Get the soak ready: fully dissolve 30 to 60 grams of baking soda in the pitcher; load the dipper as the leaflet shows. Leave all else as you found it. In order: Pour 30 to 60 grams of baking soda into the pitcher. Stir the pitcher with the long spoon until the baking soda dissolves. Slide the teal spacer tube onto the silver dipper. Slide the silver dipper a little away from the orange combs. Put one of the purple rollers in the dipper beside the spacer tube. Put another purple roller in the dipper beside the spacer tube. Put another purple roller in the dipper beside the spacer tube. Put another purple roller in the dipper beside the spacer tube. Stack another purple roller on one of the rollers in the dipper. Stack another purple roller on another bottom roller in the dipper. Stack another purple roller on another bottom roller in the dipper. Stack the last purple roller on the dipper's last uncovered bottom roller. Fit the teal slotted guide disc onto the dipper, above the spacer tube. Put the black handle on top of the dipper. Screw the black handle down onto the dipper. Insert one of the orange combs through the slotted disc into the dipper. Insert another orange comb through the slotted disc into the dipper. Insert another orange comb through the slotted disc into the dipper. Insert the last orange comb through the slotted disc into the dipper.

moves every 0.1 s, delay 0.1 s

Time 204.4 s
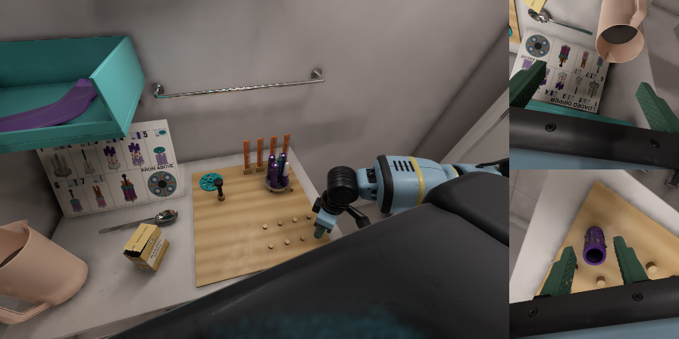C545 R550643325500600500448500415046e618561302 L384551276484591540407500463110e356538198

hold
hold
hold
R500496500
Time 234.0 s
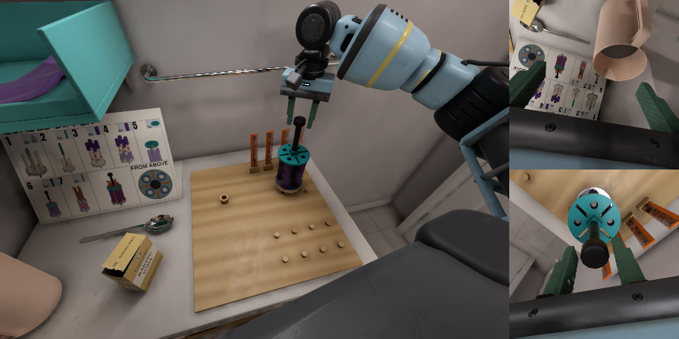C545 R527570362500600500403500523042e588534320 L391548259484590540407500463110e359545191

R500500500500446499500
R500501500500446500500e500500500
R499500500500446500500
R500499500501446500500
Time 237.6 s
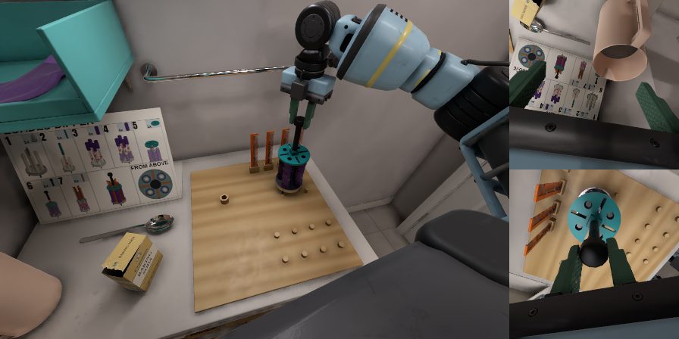C545 R526570363500600501571500430030e588534320 L391548258484590540407500463110e359545191

R500504500499555501500e502501499
R501504500500555500500
R501504499500554500500
R501504499499546500500
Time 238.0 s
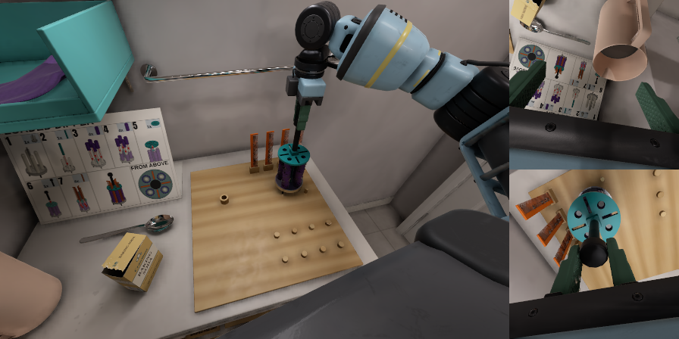C545 R526570363500600501488501401030e588534320 L391548259484590540407500463110e359545191

R500504500499532500500
R500504500499522500500
R500504500499519500500e501499499
R501504499499519500500
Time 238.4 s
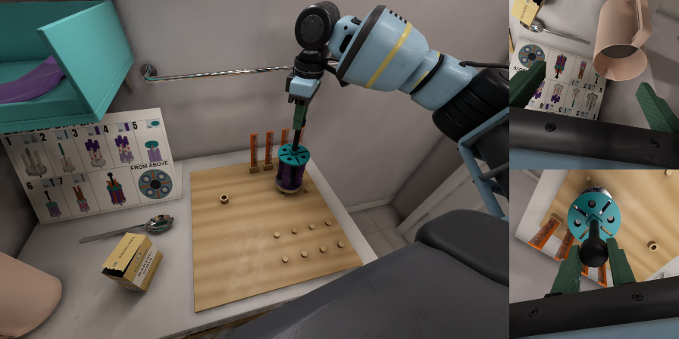C545 R526570363500600501451501413030e588534320 L391548259484590540407500463110e359545191

R501504499499518500500
R500504499499526500500
R500504500499541501500
R500504500499551501500e501500500
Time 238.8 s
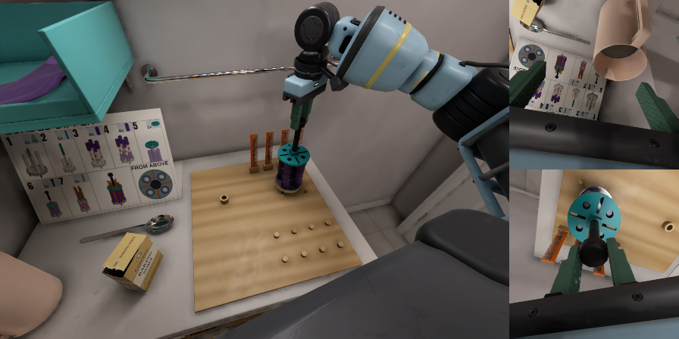C545 R526570363500600501419501441030e588534320 L391548259484590540407500463110e359545191

R500504499499554501500e501499500
R500504499499554501500e502500499
R500504499499554501500e502501499
R499504499499547501500e500502500
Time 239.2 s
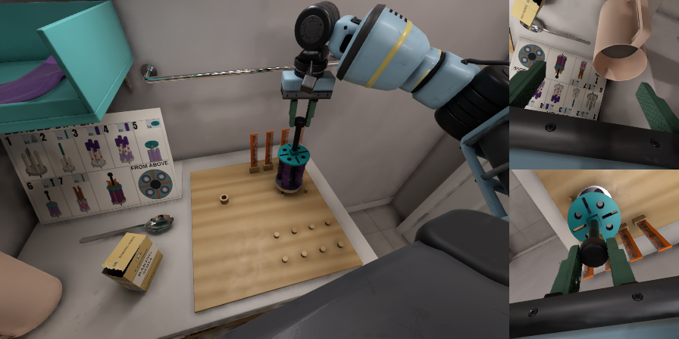C545 R527570363501600501402501518030e588533320 L391548259484590540407500463110e359545191

R499504499499532501500e502502499
R499504500499522501500
R499504500499519501500
R499504499500518501500
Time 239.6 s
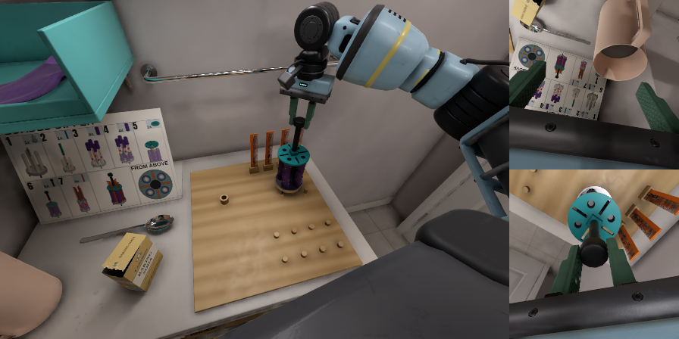C545 R527570363501600500416501555030e588533320 L391548259484590540407500463110e359545191

R499504499500518501500
R499504500500526501500
R499504500500541501500
R499504500500551501500e501500500
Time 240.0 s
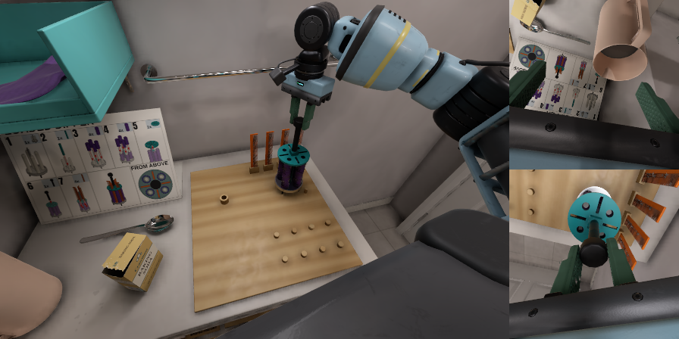C545 R527570363501600500439500579030e588534320 L391548259484590540407500463110e359545191

R499504500500554501500e504499498
R499503500500542501500
R499501500500520501500
hold
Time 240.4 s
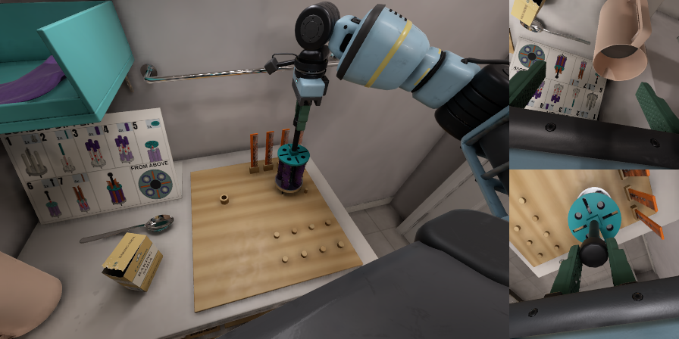C545 R526570363500600500500500600030e588533320 L391548259484590540407500463110e359545191

R500500500501501500500
hold
R500500500
hold
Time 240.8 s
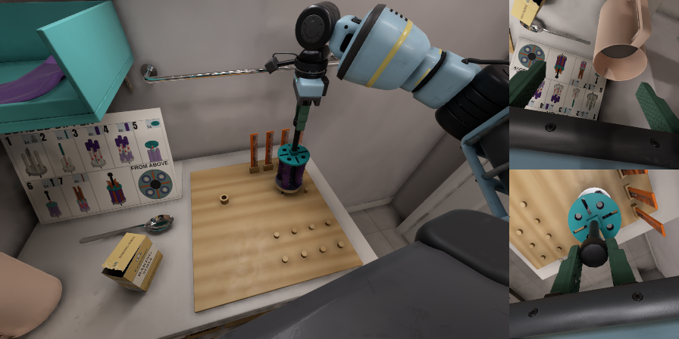C545 R527570362500600500502500600030e588533320 L391548259484590540407500463110e359545191

R500500500500500500512
hold
hold
hold
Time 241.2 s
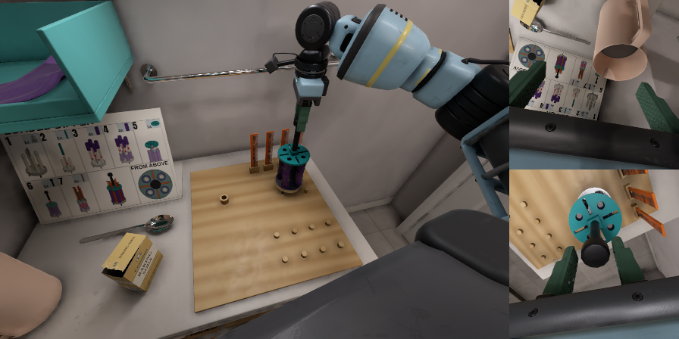C545 R526570362500600500502500600042e588533320 L391548259484590540407500463110e359545191

R500501500501488500500
R500501500501466500500
R500500500500452500500
R500500500500447499500e498498501
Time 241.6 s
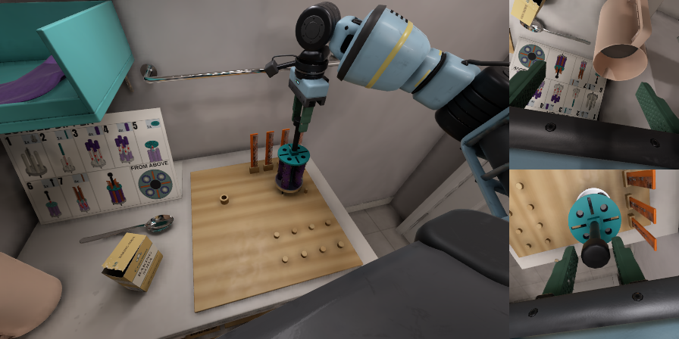C545 R527570362500600500460500592042e588534320 L391548259484590540407500463110e359545191

R500500500500446499500
R500500500500446500500
R500500500500446500500
R500500500500447500500e500499500
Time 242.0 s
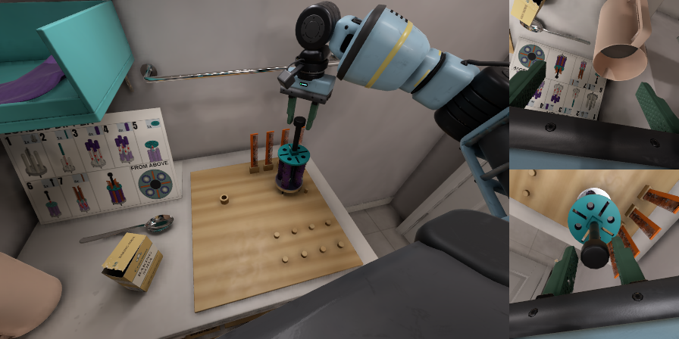C545 R527570362500600500409500543042e588534320 L391548259484590540407500463110e359545191

R500500500500447500500
R500500500501446499500
R500501500501446499500e500499500
R499500500500446500500
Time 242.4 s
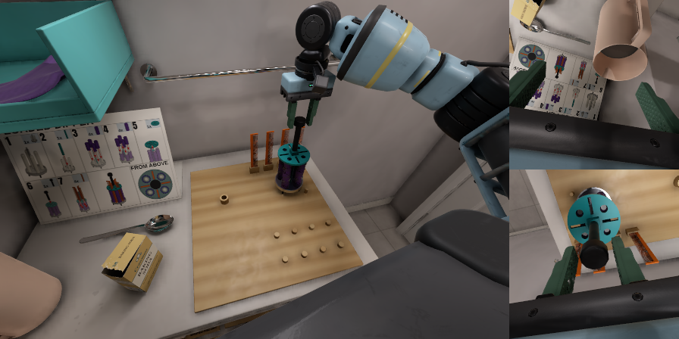C545 R526570362500600500411500454042e588534320 L391548258484590540407500463110e359545191

R500500500500446500500
R500501500500446499500
R500500500500446499500e499499500
R500500500500447500500
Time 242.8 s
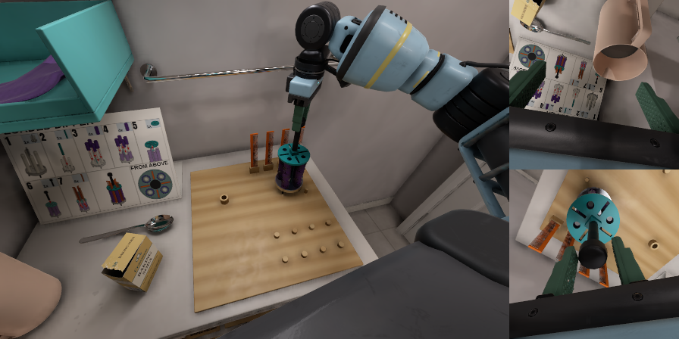C545 R526570362500600500463500407042e588534320 L391548258484590540407500463110e359545191

R500499500501447500500
R500500500501446500500
R500500500500446499500e501498499
R500501501500446499500
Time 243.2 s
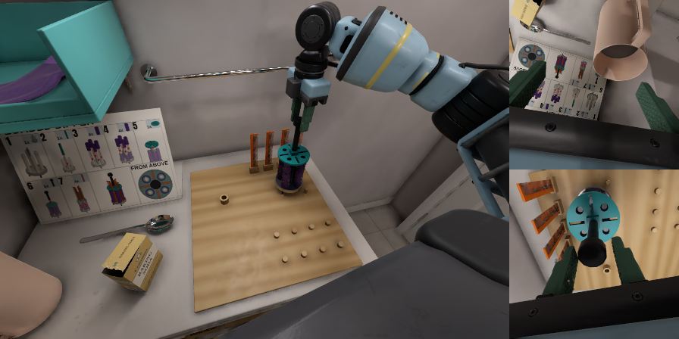C545 R526570362500600500551500414042e588534320 L391548259484590540407500463110e359545191

R500500501500446500500
R500500500500446500500
R500500500501447500500e501499500
R500500500501447500500
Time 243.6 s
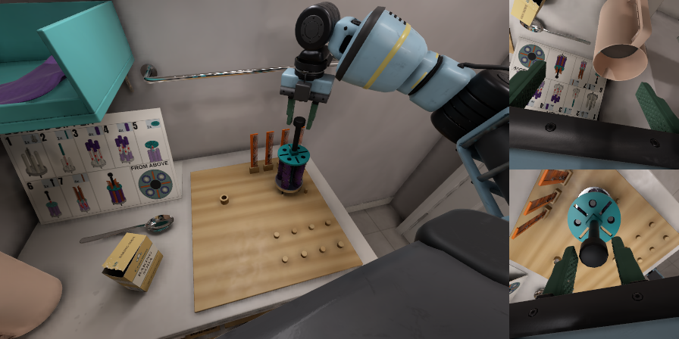C545 R526570362500600500598500478042e588534320 L391548259484590540407500463110e359545191

R500500500500446499500
R500500500500446499500
R500501500500458500500e501498499
R500500500500480500500
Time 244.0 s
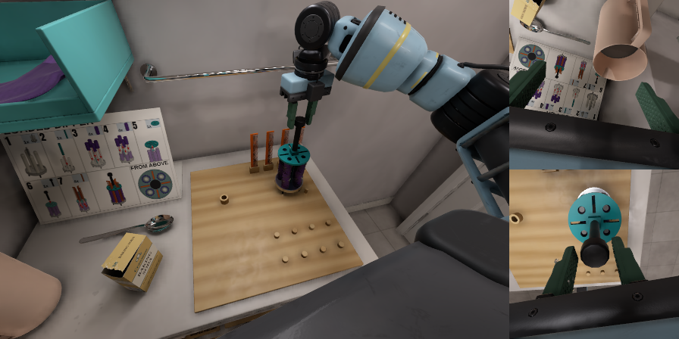C545 R526570362500600500589500546042e588535320 L391548258484590540407500463110e359545191

hold
R500501499500500500500
R500500500500500500484
hold
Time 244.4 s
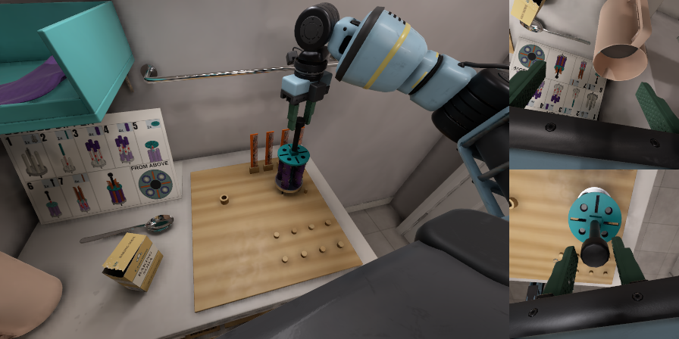C545 R526570363500600500584500554034e588535320 L391548259484590540407500463110e359545191

hold
hold
R500501500
R500503500500500500495
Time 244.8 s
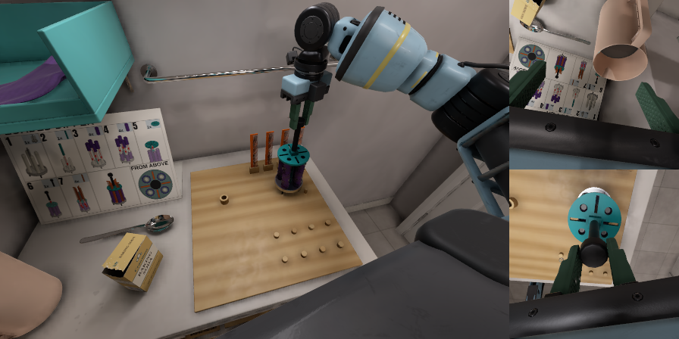C545 R526570363500600500584500554030e588535320 L391548259484590540407500463110e359545191

R500504500500513500500
R500504500500534500500
R500504500500549500500
R500504500500554500500e501500500
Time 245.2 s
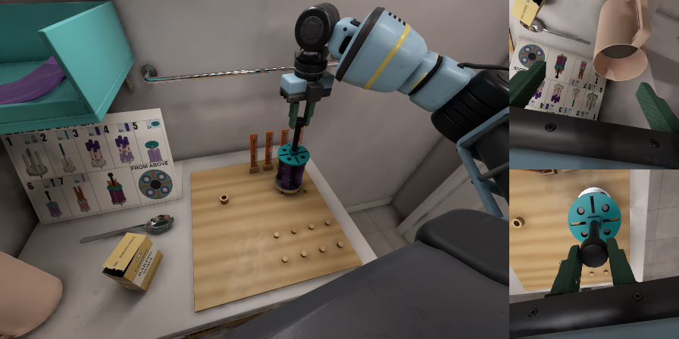C545 R526570363500600500599500514030e588535320 L391548259484590540407500463110e359545191

R500504500500554500500e501499500
R500504500499554501500e501501500
R500504500499555501500e502501499
R500504500500555501500
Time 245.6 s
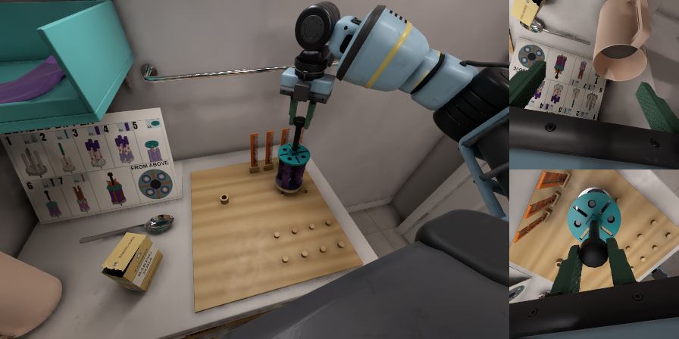C545 R527570363500600500578500438030e588534320 L391548259484590540407500463110e359545191

R500504500500554501500
R500504500500554501500
R500504500499555500500e500500500
R500504500499555500500e501499499
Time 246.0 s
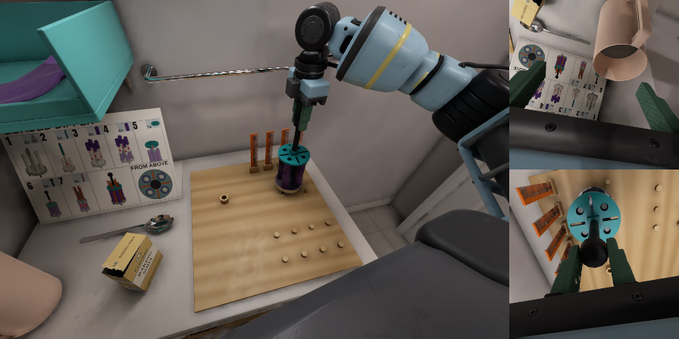C545 R526570363500600500508500400030e588534320 L391548259484590540407500463110e359545191

R501504500499555501500e501500500
R501504499499554501500e501501500
R501504499499554500500e502502499
R500504499499555500500e500501500
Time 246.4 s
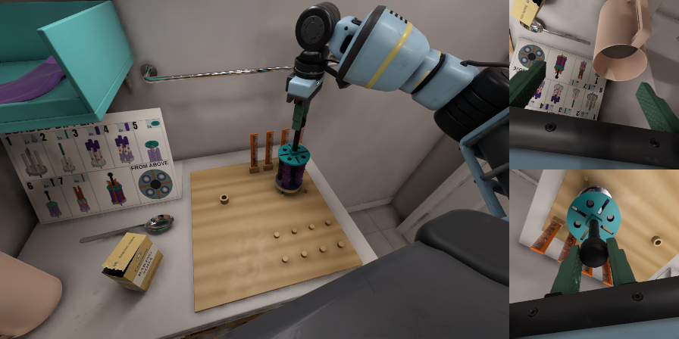C545 R526570363500600501433501426030e588534320 L391548259484590540407500463110e359545191

R500504500499555500500e500501500
R500504499499554501500e499501501
R500504499499554501500e501502500
R500504499499555501500e502501499
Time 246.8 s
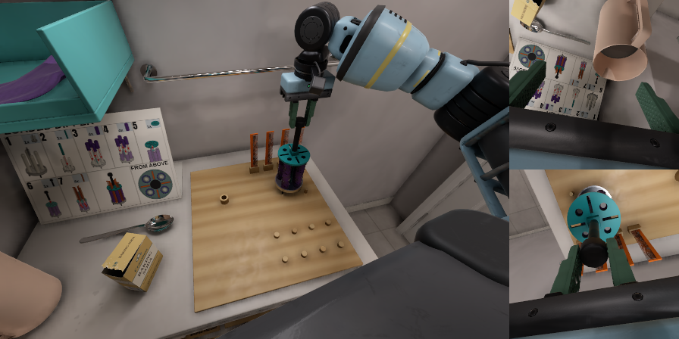C545 R527570363501600501400501498030e588534320 L391548259484590540407500463110e359545191

R500504499499555502500e501501500
R499504500499554502500e502502499
R499504500499554502500e501502500
R499504500499555501500e502501499
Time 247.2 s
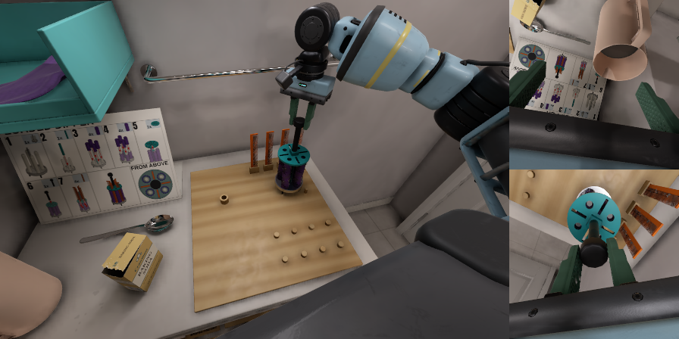C545 R527570363500600500430500571030e588533320 L391548259484590540407500463110e359545191

R499504499500555501500
R499504499500554501500
R499503500500542501500
R500502500500521500500
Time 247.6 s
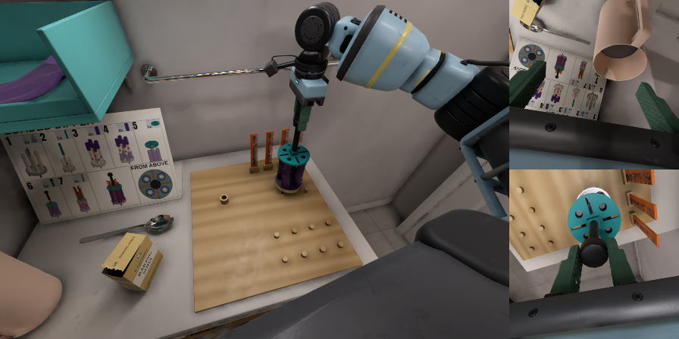C545 R527570363500600500491500600030e588534320 L391548259484590540407500463110e359545191

R500501500500506500500
R500500500
hold
hold
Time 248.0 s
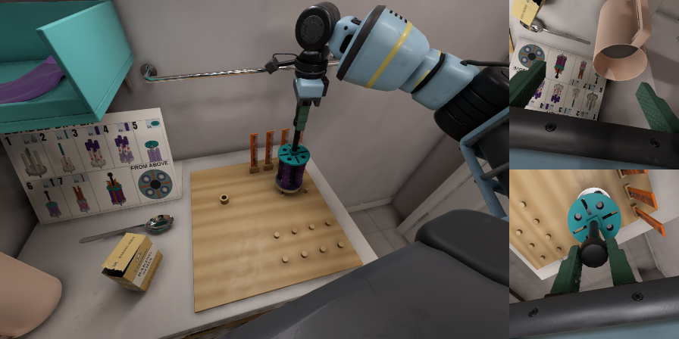C545 R527570362500600500502500600030e588534320 L391548258484590540407500463110e359545191

R499500500500500500512
hold
hold
hold
